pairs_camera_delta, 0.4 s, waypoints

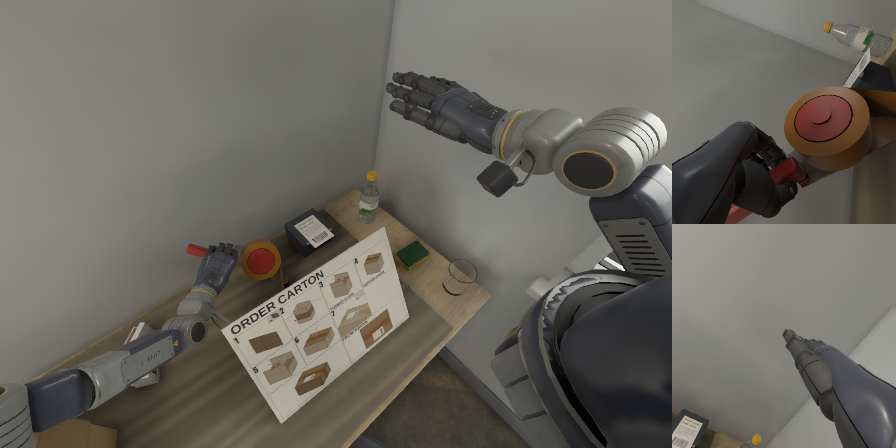R 131 -127 478, -33 17 93, -47 -88 0, 28, tips 56 104 74, 26 140 101, 4 153 102, -18 145 98, -40 123 85. L -295 99 822, -21 -16 96, -45 89 6, 15, tips 14 -32 124, 17 -63 125, 3 -62 125, -12 -62 121, -28 -60 109. Base. Head -20 50. Camera 839, 0 -64 -77

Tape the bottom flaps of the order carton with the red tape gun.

R: position x=+0 y=+0 z=+0 grip=-1 thumb thumb_x=+0 thumb_y=+0 thumb_z=+0 index index_x=+0 index_y=+3 index_z=-4 middle middle_x=+0 middle_y=-1 middle_z=+1 ring ring_x=-1 ring_y=+0 ring_z=+0 little little_x=+0 little_y=+0 little_z=-1 | L: position x=+29 y=-22 z=-11 rotation rx=+8.8 ry=+0.9 rz=+12.2 grip=-15 thumb thumb_x=+3 thumb_y=-41 thumb_z=-22 index index_x=+3 index_y=+25 index_z=-12 middle middle_x=+1 middle_y=+14 middle_z=-6 ring ring_x=+0 ring_y=+4 ring_z=-2 little little_x=+1 little_y=+3 little_z=-1 | base forward=+0 left=+0 turn_left=+0.0 | head pan=-0.1 tilt=+0.0
